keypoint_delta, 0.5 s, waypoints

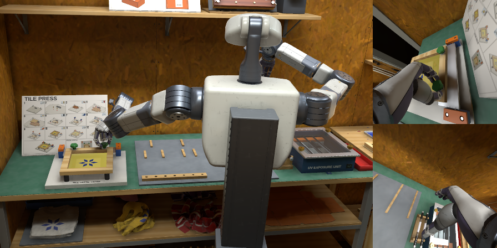R 364 463 1790, 0 100 0, 4 0 100, 96, tips 15 -12 123, 21 106 124, 4 106 125, -13 107 122, -28 104 102. L -364 770 1722, 0 100 0, 79 0 61, 30, tips 16 -24 124, 24 -69 126, 7 -69 125, -10 -40 64, -21 -39 58. Base. Camera 869, 1 36 93, 100 -4 0

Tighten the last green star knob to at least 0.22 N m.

R500500500 L500500500492500462504500538t502480494i499511497m499509497r500500495l500500497 B500500500
